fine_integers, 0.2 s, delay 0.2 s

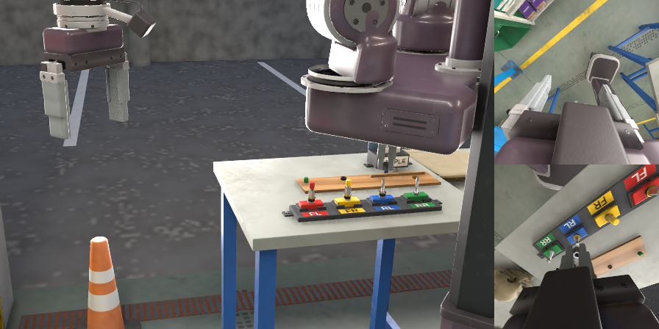R 157 -317 113, 0 0 -100, 93 36 0, 12. L 323 432 357, 0 0 -100, 0 -100 0, 94. Base. Camera -262 970 562, 50 -80 -33, -85 -53 1
15673,-31719,11326,17720,25878,-38,1232,32316,43232,35696,-31415,-3,23,9400,0,0,0

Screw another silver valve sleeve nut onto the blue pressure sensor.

15603,-31782,8972,17123,24986,-646,0,32323,43206,35703,-31414,-3,12,9400,-6,6,1
